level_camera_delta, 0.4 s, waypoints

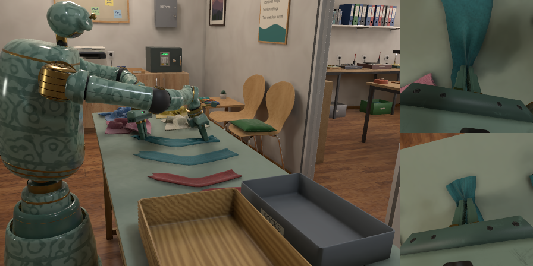R 33 452 1504, 34 93 17, 39 3 -92, 6. L -236 453 1509, 18 98 -10, -52 1 -85, 6. Base. Camera 469, 1 28 96, 100 -2 0

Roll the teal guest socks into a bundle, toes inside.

R501470497500499500501 L501470497500499500502 B500500500
